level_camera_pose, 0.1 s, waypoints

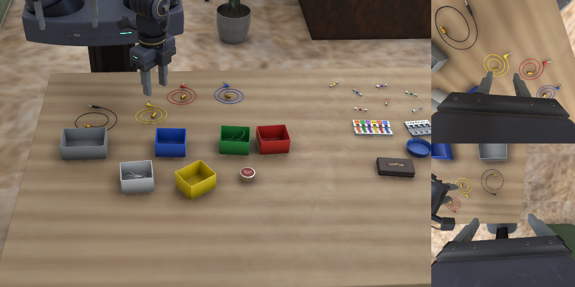R -332 711 1299, 0 100 0, -99 0 -12, 110. L -133 862 1266, 1 100 -1, 62 0 78, 46. Camera 942, 1 64 77, 100 -2 0
R417678575500600500401500488110 L467716566501600499562500578046

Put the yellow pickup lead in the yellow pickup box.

L466716567500600500562500578046
